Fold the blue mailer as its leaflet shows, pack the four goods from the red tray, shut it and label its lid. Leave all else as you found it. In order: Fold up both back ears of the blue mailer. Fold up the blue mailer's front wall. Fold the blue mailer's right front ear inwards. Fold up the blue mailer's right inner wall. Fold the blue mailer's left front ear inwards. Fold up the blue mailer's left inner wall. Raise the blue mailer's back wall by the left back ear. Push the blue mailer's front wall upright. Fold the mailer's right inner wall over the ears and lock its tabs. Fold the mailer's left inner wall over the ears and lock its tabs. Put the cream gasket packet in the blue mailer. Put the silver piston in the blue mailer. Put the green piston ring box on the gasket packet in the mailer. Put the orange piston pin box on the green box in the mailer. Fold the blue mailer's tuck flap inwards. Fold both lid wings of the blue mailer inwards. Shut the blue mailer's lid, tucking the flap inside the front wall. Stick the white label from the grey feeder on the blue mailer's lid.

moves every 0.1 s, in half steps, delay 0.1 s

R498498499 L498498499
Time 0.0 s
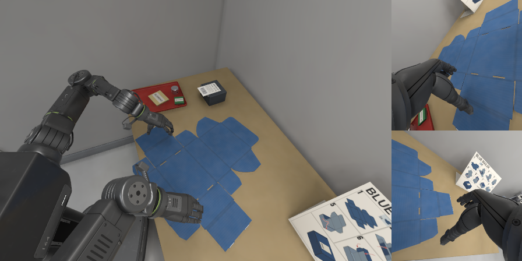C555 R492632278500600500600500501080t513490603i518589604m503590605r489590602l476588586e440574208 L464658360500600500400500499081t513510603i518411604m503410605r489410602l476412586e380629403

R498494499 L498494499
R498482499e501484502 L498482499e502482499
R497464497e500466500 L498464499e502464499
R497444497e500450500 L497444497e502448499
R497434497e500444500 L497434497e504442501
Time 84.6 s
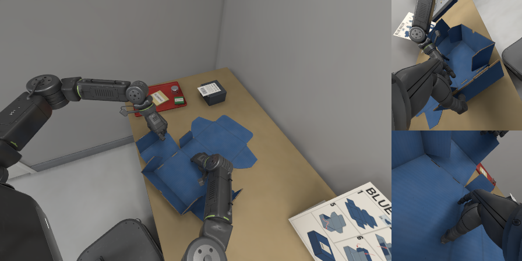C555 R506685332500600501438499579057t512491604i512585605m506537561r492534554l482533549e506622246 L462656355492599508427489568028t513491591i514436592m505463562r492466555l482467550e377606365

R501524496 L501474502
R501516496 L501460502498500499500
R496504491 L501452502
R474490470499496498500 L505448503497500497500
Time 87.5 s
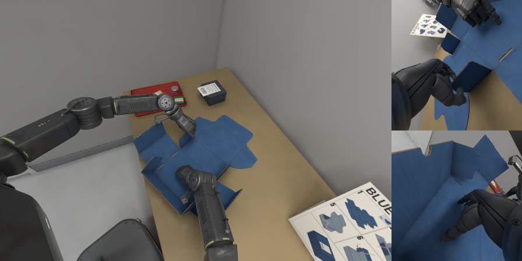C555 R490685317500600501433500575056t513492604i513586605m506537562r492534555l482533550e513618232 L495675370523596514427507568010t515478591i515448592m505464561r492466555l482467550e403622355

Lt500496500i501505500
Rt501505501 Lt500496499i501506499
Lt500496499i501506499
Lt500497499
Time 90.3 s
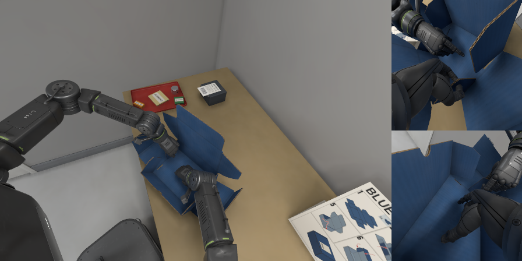C555 R490685317500600500433500574057t512492603i513586605m506537562r492534555l482533550e513618232 L475675346502594535429477566000t516471591i516459591m505462553r491464547l482465543e389610362

L499504496501500502500
Ri498494501
hold
R501520496
R501512496
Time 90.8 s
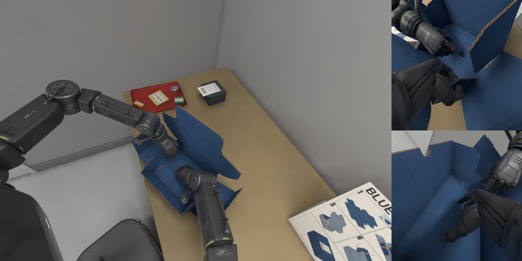C555 R490685317500600500433500574057t512492603i513586604m506537562r492534555l482533550e513618231 L475675346502594535429476566000t516471591i516459591m505462553r491464547l482465543e389610362

R501496496
R501466496
R501430498i499493502
R499398498t501501501i501498501
R498382499t500498500i501503499e512440489
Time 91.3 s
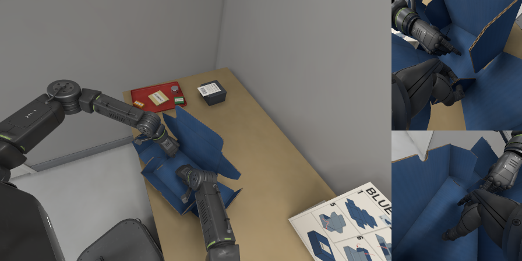C555 R490682317500600500433500574050t512496604i511581606m506537562r492534555l482533550e514616230 L475676346501594535429476566000t516471591i517459591m505462553r491464547l482465543e389610362

R498378499t500497500i501505499e510436489
R498382499e507436494
R498416499
R499454498i501500500
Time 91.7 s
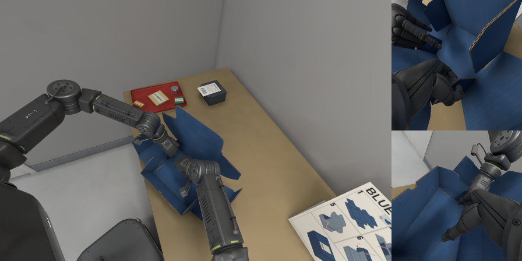C555 R490662317500600500433500574055t513493604i512585605m506537562r492534555l482533550e516606228 L475676346501594535429476566000t516471591i517459591m505462553r491464547l482465543e389610363

hold
hold
hold
hold
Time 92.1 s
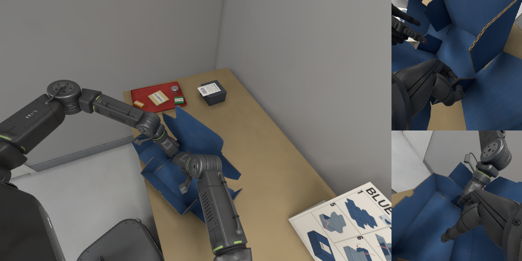C555 R490656316500600500433500574055t512493604i513585605m506537562r492534555l482533550e516602228 L475676346501594535429476566000t516471591i517459591m505462553r491464547l482465543e389610363

hold
R497500497
hold
R497500495
R499500496
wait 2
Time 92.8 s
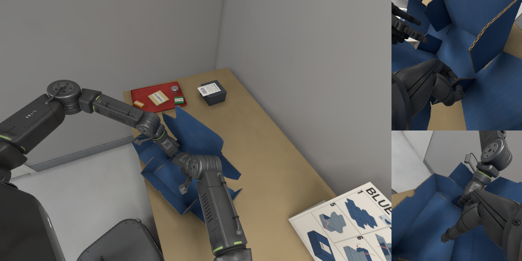C555 R490656316500600500433500574055t512493604i513585605m506537562r492534555l482533550e516602227 L475676346501594535429476566000t516471591i517459591m505462553r491464547l482465543e389610363

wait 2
Rt500499500i500501500m499500504r500500501
Rt500498500i502502500m499502518r500498511l501498505
Rt500497499i504503499m498520535r498509533l501500522
Rt500497499i504503499m498546538r497539546l498521539
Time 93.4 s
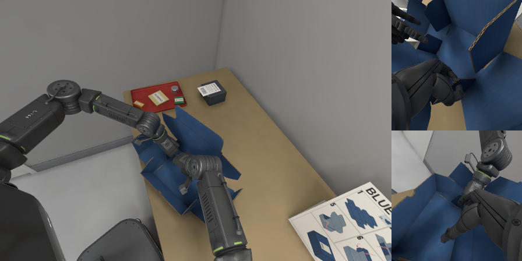C555 R490656316500600500433500574056t512492604i513586605m505536568r492533557l482533551e516603227 L475676346501594535429476566000t516471591i517459591m505462553r491464547l482465543e389610363

Rm499545525r496554536l494551533
Rm500534509r498548515l493554515
Rm500517500r501523501l496534499
Rr501510498l499513494 Lt500482489r500499500
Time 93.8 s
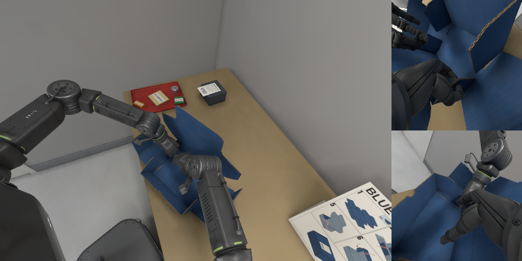C555 R490656316500600500433500574080t512490603i517586605m503581605r488580604l477574592e516603227 L475676346501594535429476566000t516471591i517459591m505462553r491464547l482465543e389610363

Rr501505499l500505497
hold
hold
hold
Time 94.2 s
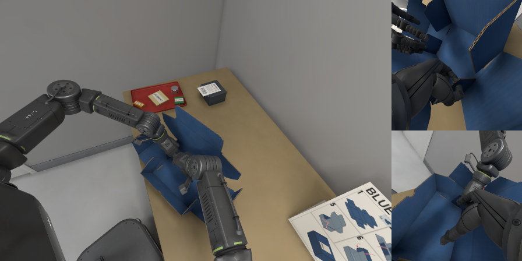C555 R490656316500600500433500574080t512490603i517586605m503589605r489590602l477585587e516603227 L475676346501594535429476566000t515471591i517459591m505462553r492464547l482465543e389610363

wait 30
R496498493502500501500t500502501i501501500m500499501r500499500l500501500
R481498468511502510500t500510501i501496500m500493500r500494500l500494503
R463496437522504519500t500516501i500490500m500488500r500488500l500490505
R449494414531506525500t500512501i500490500m500489500r500488500l500491504
R444492403534508528500i500492499m500489500r500489500l500497501
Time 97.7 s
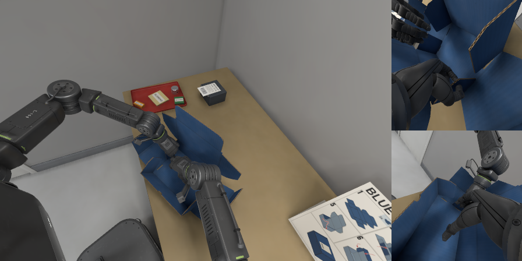C555 R486656311494600507434491575068t512499604i518579606m503581605r489582602l477579590e517604222 L475676346501594535429476566000t515471591i517459591m505462553r492464547l482465543e389610363

R443492401535508530500i500496500m500495500r500495500l500498501e493540363
R444496405535508530500t500501498m500496500r500496500e483540370
R456512425527506526500t500501500i500495500m500497500e480536400
R467530446519504518500t500498499i500499500m500499500
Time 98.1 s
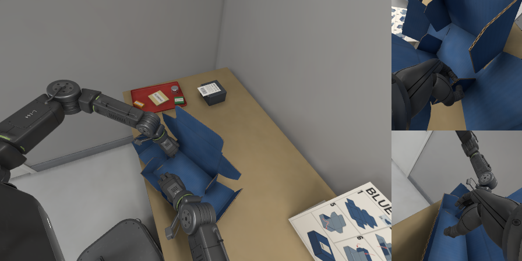C555 R477655296480594527441466573056t512505605i517573605m503574605r490574602l476576591e517610199 L475676346501594535429476566000t515471591i517459591m505462553r492464547l482465543e389610362

R482548472t500502500i500499500m500499500
R493558489505500505500t501513499i500495500m500497500
R503550505t500501500i500501500m500501500
R512536515t500499500m500501500 L498504501502500499500
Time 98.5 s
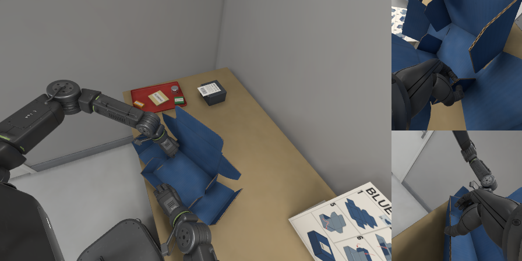C555 R474663291474591534444458572047t513510605i517569605m503571605r490573602l477575592e515616190 L475676346501594535429476566000t515471591i517459591m505462553r492464547l482465543e389610362

R519516524 L496504499513502493500
R524504527 L495504497522506482500
R526496528 L495504495530510474500
R524494527 L495504495534510471500
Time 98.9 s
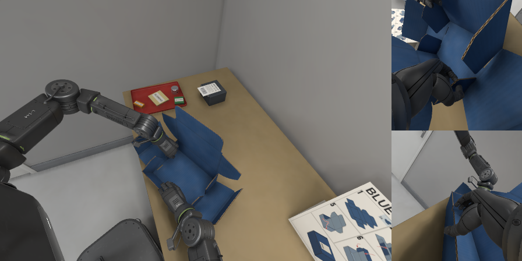C555 R477666295474590534444457571053t513507605i518572605m503573605r490573602l477575592e514620193 L475676346507591541429476566000t515471591i517459590m505462553r492464547l482465543e388610363

R521494526 L492504494536512470500
R521494524 L492504494536510470500
R518496522 L494506493533512469500
R517494518t499499499 L495506495532510471500
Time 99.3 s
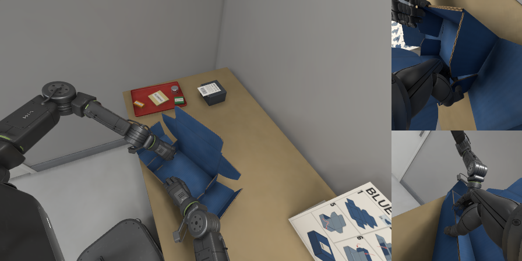C555 R481665299474590534444457571053t513506605i518572605m503573605r490573602l477575592e515621197 L474675346525578557428475565000t514471591i517459590m505462553r492464547l482465543e382612363

R509496512 L495504495528510474500
L497504497526508479500
Rt499500500 L498504499524508479500t502481487i503514490
L498504499522508482500e486524495
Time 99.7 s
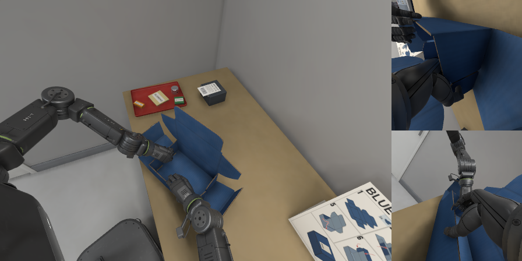C555 R483665301474590534445457571055t513505604i518572605m503573605r490573602l477575592e515621199 L474675346539564566428476565000t514472592i517460589m505462553r492464547l482465543e378618363

L498504499522508482500
Rt499501500 L498504499522506482500
L498504501522506482500
L498504501520506482500
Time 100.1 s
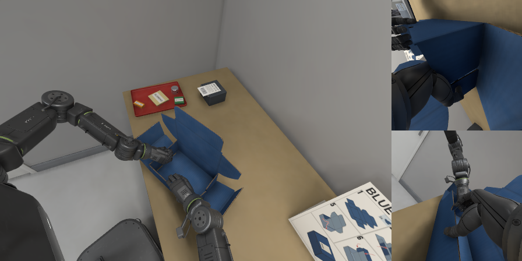C555 R483665301474590534445457571055t513505604i518572605m503573605r490573602l477575592e515621199 L475675346548552571428476565000t514472592i517460589m506462553r492464547l482465543e375622362

Rt498502500 L498504501515504488500t502480486i503513491
R498498499
R492496492 L496508499509502496500
R483490484t499501501e501486489
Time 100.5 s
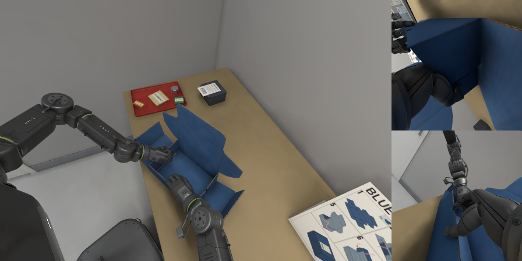C555 R483664301474590534445457571054t512506604i518572605m503573605r490573602l477575592e515621199 L475674346551546573428476566000t514472592i517460590m506462552r492464547l482465543e373624362

R480478480
R480460480t501500500
R486432487
R492412494t501499500 Li503512492
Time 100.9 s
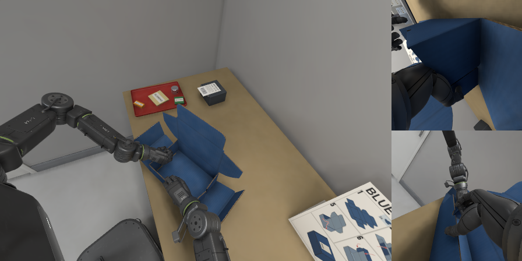C555 R480660298474590534445457571053t512507605i518572605m503573605r490573602l477575592e515618196 L475674346551546573429476566000t514472592i517460590m506462552r492464547l482465543e374624362

R495428497
R498458499
Lt503479485
hold
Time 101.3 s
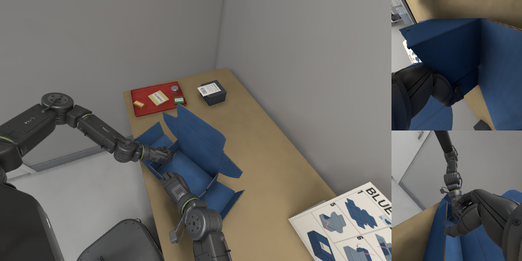C555 R480650297474591534444457572054t512506605i518572605m503573605r490573602l477575592e516613195 L475674346551546573429476566000t514472592i517460590m506462552r492464547l482465543e374624362

R498498501
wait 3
R498498501
hold
hold
R549490491492498494500e502486499
R603480482484494488500e503476495 Lt503479484i502512493
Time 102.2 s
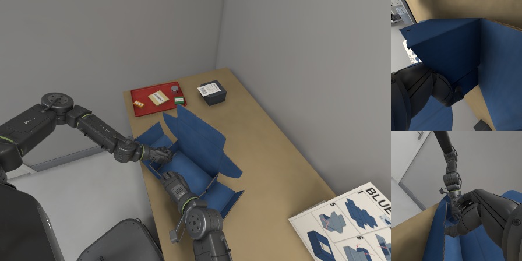C555 R480650298474590534444457571054t512506605i518572605m503573605r490573602l477575592e516613195 L475674346551546573429476566000t514472592i517460590m506462552r492464547l482465543e374624362

R648472474479492483500e504468501
R662470470479492483500
R666470471478492481500
R663472468478492481500
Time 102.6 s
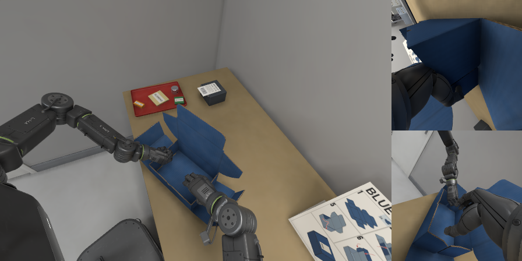C555 R503646293481595523438470573054t512506605i518572605m503573605r490573602l477575592e517609195 L475674346551546573429476566000t514472592i517460590m506462552r492464547l482465543e373624362

R659480459481496484500
R651492446487504489500e503486520
R640516425495514497500e497496488
R619542411503524503500
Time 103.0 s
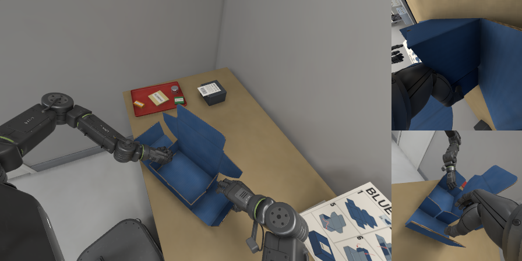C555 R530643286488598514436481574054t512506605i518572605m503573605r490573602l477575592e518606199 L475674346552546572429476566000t514472592i517460590m506462552r492464547l482465543e373624362

R577588430510520506500
R532624465512514507500 Lt503480487i503514490
R498634499512506507500
R481620513510502508500
